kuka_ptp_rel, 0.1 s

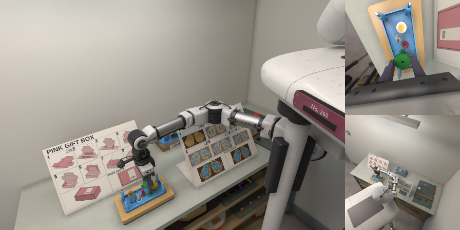R joints -41 91 -91 81 -89 90 3, 332 587 99, 0 0 -100, 88 47 0, 42. Torso joints 661. Base. Camera -270 436 730, 89 2 -46, -3 -100 -9

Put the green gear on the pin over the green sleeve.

PTP_REL {A1 0.00, A2 -0.29, A3 -0.25, A4 0.00, A5 -0.25, A6 -0.29, A7 0.01}
GRIP(32.0)
